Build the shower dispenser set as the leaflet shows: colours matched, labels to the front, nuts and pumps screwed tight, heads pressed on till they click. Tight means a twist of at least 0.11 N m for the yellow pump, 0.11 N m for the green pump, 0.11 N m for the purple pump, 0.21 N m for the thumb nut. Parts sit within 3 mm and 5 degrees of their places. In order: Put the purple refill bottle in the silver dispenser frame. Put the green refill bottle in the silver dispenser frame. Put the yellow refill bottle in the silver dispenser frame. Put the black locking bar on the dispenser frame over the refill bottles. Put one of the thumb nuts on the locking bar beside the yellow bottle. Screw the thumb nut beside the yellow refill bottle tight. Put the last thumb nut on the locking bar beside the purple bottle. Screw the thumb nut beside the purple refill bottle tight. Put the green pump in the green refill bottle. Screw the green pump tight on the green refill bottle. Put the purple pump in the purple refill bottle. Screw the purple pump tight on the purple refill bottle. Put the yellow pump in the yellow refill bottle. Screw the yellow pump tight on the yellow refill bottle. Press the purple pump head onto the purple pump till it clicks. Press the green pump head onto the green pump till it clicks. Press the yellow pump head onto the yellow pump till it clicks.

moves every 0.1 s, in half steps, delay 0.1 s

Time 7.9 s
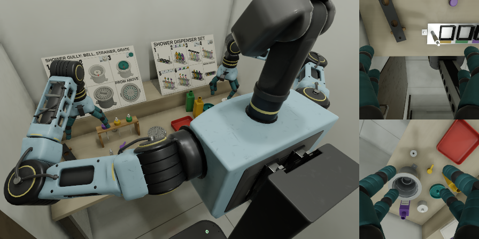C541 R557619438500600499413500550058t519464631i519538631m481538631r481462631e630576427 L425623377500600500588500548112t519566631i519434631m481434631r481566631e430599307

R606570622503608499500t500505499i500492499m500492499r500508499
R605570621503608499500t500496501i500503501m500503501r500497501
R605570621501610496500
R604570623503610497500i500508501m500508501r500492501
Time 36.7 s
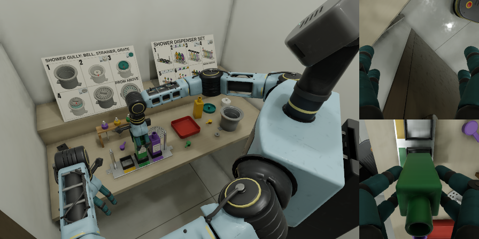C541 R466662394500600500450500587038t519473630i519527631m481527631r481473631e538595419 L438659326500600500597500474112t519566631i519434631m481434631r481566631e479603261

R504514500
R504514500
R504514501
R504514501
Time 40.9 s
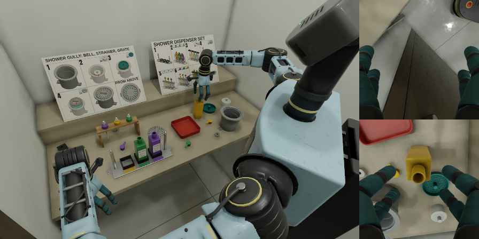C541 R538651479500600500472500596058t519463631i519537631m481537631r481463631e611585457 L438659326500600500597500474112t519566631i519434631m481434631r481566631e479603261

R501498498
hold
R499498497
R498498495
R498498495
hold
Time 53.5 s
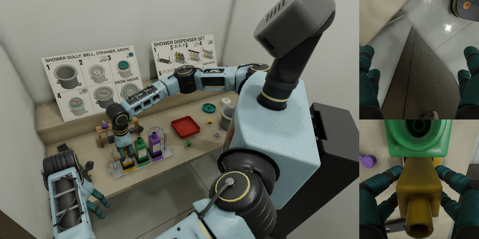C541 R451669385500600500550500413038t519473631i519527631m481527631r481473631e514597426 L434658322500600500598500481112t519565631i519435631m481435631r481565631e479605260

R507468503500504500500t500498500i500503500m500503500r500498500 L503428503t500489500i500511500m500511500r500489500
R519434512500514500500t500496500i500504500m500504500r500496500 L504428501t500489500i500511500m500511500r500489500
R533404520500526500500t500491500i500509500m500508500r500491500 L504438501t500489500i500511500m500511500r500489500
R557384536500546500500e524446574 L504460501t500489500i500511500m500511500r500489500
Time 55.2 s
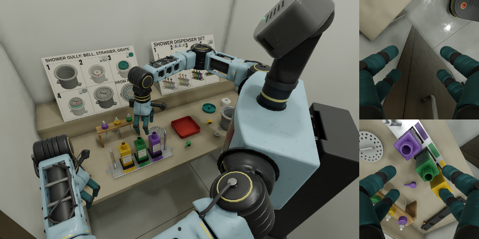C541 R472638398500600500488500401058t519463631i519537631m481537631r481463631e528583451 L434645323500600500598500481053t519534631i519466631m481466631r481534631e477601260

B501500497
B503500488
B506499474
B509498461
B512497449
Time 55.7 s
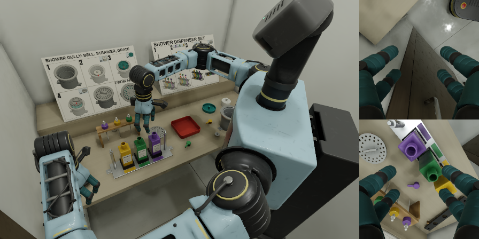C541 R474638402501600500484500401058t519463631i519537631m481537631r481463631e531583453 L432645327500600500597500478053t519535631i519466631m481466631r481534631e473601264

B514497439
B516496431
R504498500 B518496426
B518496423
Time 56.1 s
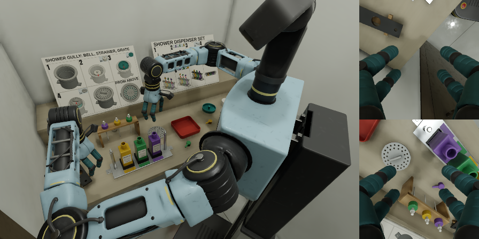C541 R481638422501600500468500405058t519463631i519537631m481537631r481463631e546583462 L427645356500600500592500461053t519535631i519466631m481466631r481534631e457601286

B518496423
B517496426
B516496431
B514497439
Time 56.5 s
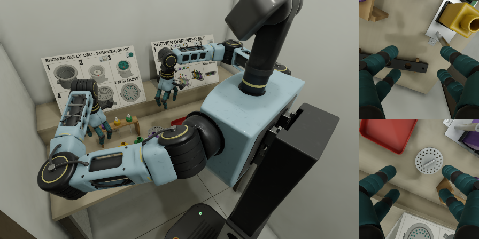C541 R495638445500600500447500415058t519463631i519537631m481537631r481463631e567583469 L428645392500600500581500442053t519535631i519466631m481465631r481534631e441601317

B512497449
B509498460
B506499473
B503500487
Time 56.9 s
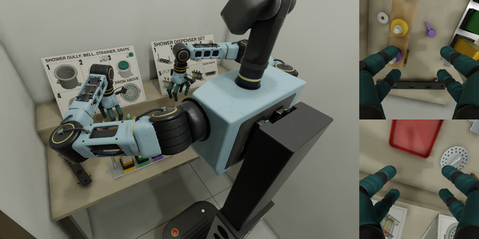C541 R508638458500600499435500424058t519463631i519537631m481537631r481463631e583583471 L434645417500600500571500430053t519535631i519466631m481465631r481534631e435601340

hold
hold
hold
hold
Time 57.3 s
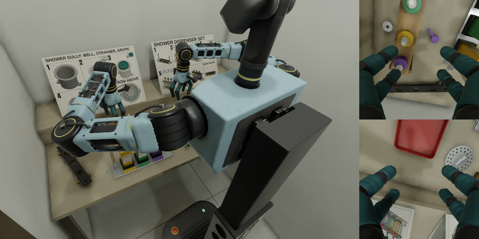C541 R510638460500600500433500426058t519463631i519537631m481537631r481463631e585583471 L435645420500600500570500428053t519535631i519466631m481465631r481534631e434601344

hold
L491502490500488500500
L477506476500474500500
L452516453500448500500
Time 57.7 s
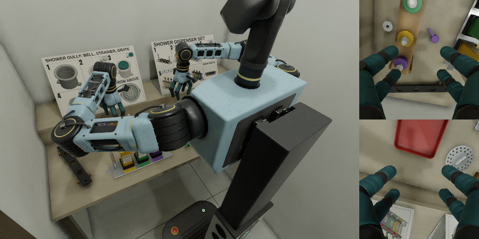C541 R510638460500600499433500426058t519463631i519537631m481537631r481463631e585583471 L434645420500600500570500429053t519535631i519466631m481465631r481534631e434601344

L430528431500424500500
L409542414500402500500
L398554404499390502500
L392564399499384502500
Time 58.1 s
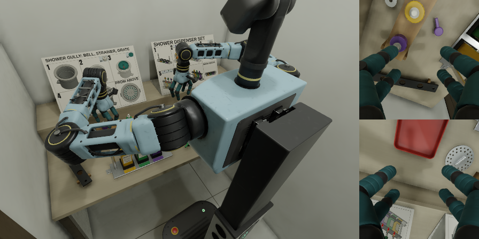C541 R510638460500600500433500426058t519463631i519537631m481537631r481463631e585583471 L425649412501600500590499457053t519535631i519465631m481465631r481534631e434601335

L392572399499382502500
L392578399499382502500
L395582400499386502500
L405582408499396502500
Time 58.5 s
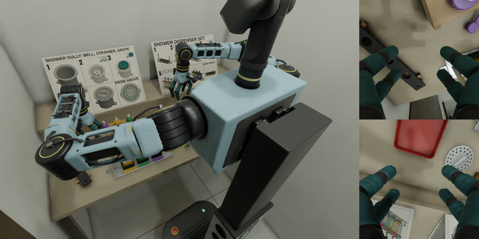C541 R509638460500600500433500426058t519463631i519537631m481537631r481463631e585583471 L407659397501600500598499518053t519535631i519465631m481465631r481534631e434600325

L418578420499410502500
L441566442499434502500e504510500
L462550461500456504500
L482530480500476504500
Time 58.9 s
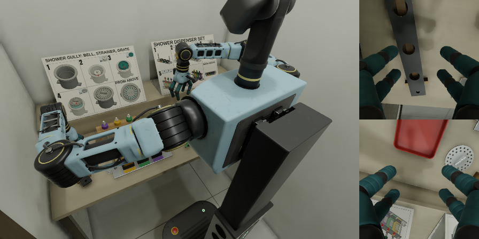C541 R509638460500600500433500426058t519463631i519537631m481537631r481463631e585583471 L393672384502600500577499564053t519535631i519465631m481465631r481534631e436602322

hold
hold
hold
hold
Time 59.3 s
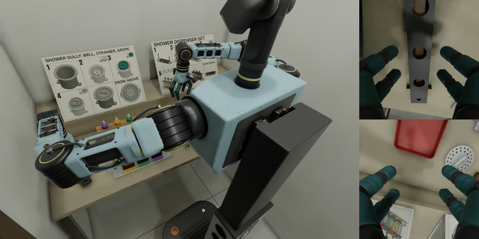C541 R509638460500600500433500426058t519463631i519537631m481537631r481463631e585583471 L391676382500600500570500572053t519535631i519465631m481465631r481534631e436602322

hold
hold
hold
L504496501
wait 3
L504508500
L505518498
L505536498
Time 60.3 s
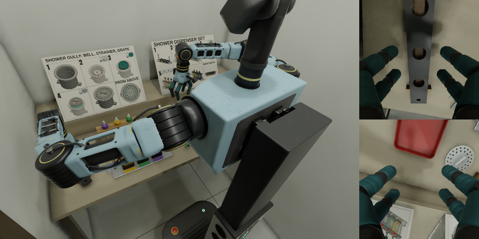C541 R509638460500600500433500426058t519463631i519537631m481537631r481463631e585583471 L391676382500600500570500571053t519535631i519465631m481465631r481534631e436602322

L505548498
L505548498
L504538500
L503522499500500500500
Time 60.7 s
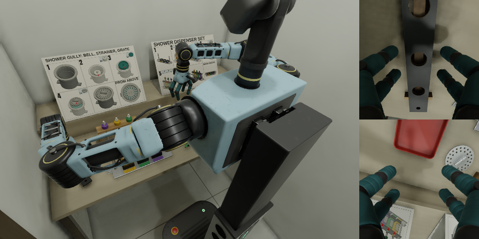C541 R509638460500600500433500426058t519463631i519537631m481537631r481463631e585583471 L391682382500600500570500571053t519535631i519465631m481465631r481534631e436605324

hold
hold
hold
hold
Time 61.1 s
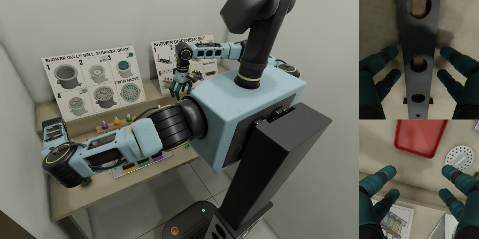C541 R509638460500600500433500426058t519463631i519537631m481537631r481463631e585583471 L391685382500600500570500571053t519535631i519465631m481465631r481534631e437606325

Lt500489501i500511500m500511500r500489500
Lt500495500i500508499m500508499r500492499
Li500504500m500504500r500496500
Lt500497500i500503500m500503500r500497500
Lt500490498i500512497m500512497r500488497
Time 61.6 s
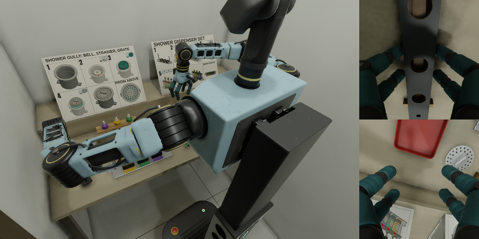C541 R509638460500600500433500426058t519463631i519537631m481537631r481463631e585583471 L391686382500600500570500571041t519529631i519472631m481472631r481528631e437606325

Lt500483495i500524492m500524492r500476492
Lt500480493i500530488m500530488r500470488
Lr500472489
L504488500500502500500
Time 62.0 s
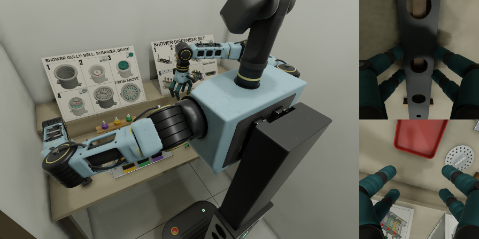C541 R509638460500600500433500426058t519463631i519537631m481537631r481463631e585583471 L391686382500600500570500571034t519524630i519474631m481475631r481525630e437606325

L504472501500504500500t500483494
L506442507500510500500
L509406514500520500500
L514372525500534500500
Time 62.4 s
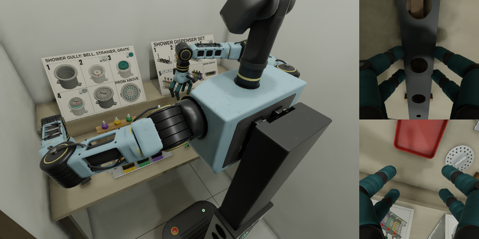C541 R509638460500600500433500426058t519463631i519537631m481537631r481463631e585583471 L391681383500600500572500569034t519524630i519474631m481475631r481525630e436605324

L520350536500546500500
L531348547500562500500
L547366560500578500500
L574396564498592499500
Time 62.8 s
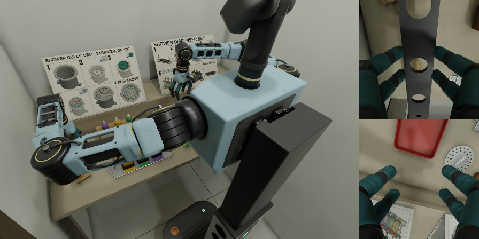C541 R509638460500600500433500426058t519463631i519537631m481537631r481463631e585583471 L394659388500600500587500549034t519524630i519474631m481475631r481525630e435599322

L607432562498602499500e493490517
L637460550498606499500e497490503
L662478536499604497500e500496494
L677488521499602497500e502498490
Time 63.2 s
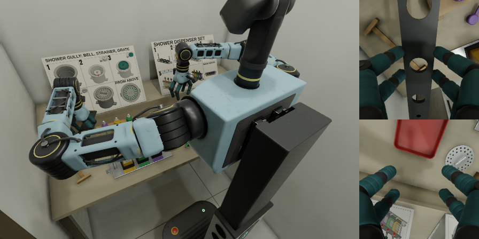C541 R509638460501600499433500426058t519463631i519537631m481537631r481463631e585583471 L410649397499600500600501499034t519524630i519474631m481475631r481525630e434597324

L683492510499598497500
L687494501499596497500
L688494493500596496500
L678496485500590496500
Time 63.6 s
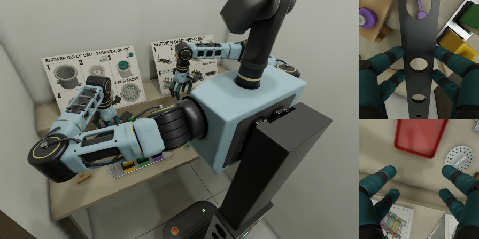C541 R509638460500600500433500426058t519463631i519537631m481537631r481463631e585583471 L437647399498600500586501449034t519524630i519474631m481475631r481525630e434596322

L663502479500584496500
L633510480499568497500
L597514483499548497500
L561514488499530497500
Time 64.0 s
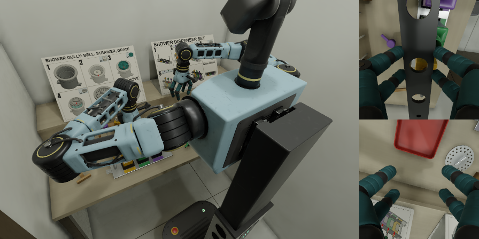C541 R510638460500600500433500426058t519463631i519537631m481537631r481463631e585583471 L461648396499600500557501418034t519524630i519474631m481475631r481525630e434599324

hold
hold
hold
hold
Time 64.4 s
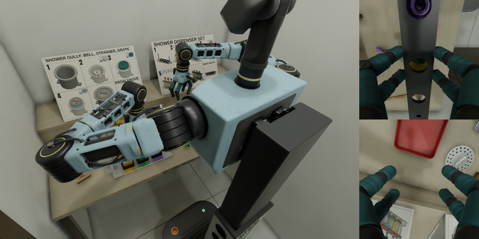C541 R509638460500600500433500426058t519463631i519537631m481537631r481463631e585583471 L466650395500600500550500413034t519524630i519474631m481475631r481525630e435601325

hold
hold
hold
L503500499
L501500498
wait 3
L503500499
L503502499
L503506497500502500500
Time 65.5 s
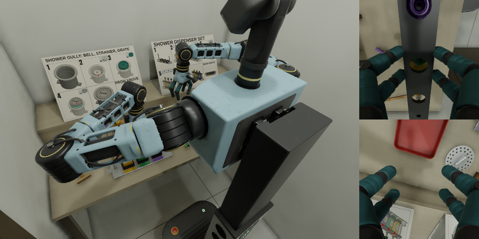C541 R510638460500600500433500426058t519463631i519537631m481537631r481463631e585583471 L466650394500600500549500413034t519524630i519474631m481475631r481525630e435601325

L503508497
L503512497
L503512499
L503514499
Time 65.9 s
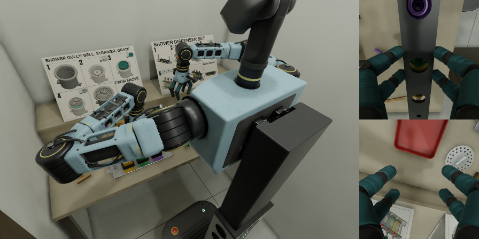C541 R510638460500600500433500426058t519463631i519537631m481537631r481463631e585583471 L466652394500600500549500413034t519524630i519474631m481475631r481525630e435601325

L502514501
L503514499
L503514499
L503514499
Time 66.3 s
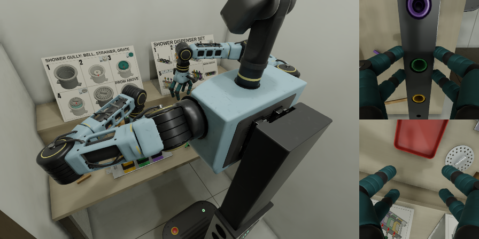C541 R510638460500600500433500426058t519463631i519537631m481537631r481463631e585583471 L466654394500600500549500413034t519524630i519474631m481475631r481525630e435602324

L503514499
L503514499
L503514499
L503514499
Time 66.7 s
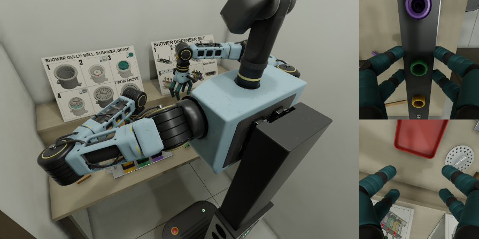C541 R510638460500600500433500426058t519463631i519537631m481537631r481463631e585583471 L466656394500600500549500413034t519524630i519474631m481475631r481525630e435602324

L503514499
L503512499
L503508499
hold
